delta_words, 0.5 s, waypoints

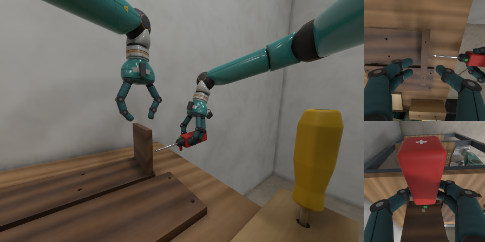R 25 130 444, -30 93 -22, 58 -1 -81, 35, tips 0 -26 145, 12 26 147, -12 26 146. L -120 31 352, 0 100 0, 82 0 57, 44, tips 0 31 145, 12 -30 147, -12 -30 146. Base. Camera 201, 0 14 99, 100 0 0

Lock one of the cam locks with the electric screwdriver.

R down 7 tipaway 0 close 15t500536483i500468486m500470488 L down 7 tipaway 0 close 1t500500500i500500500m500501500 B500500500
